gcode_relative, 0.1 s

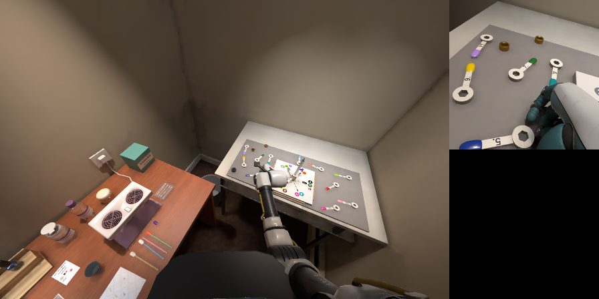R 572 -207 792, 21 37 -91, 86 -50 0, 22, tips 16 21 106, 17 73 108, 7 44 71, -10 41 62, -22 41 56. Base. Camera 76 -5 1516, 70 -1 -72, -2 -100 0

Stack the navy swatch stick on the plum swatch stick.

G91 G1 X-0.3 Y0.2 Z3.3 A0.0 B0.0 C0.0 S21.1
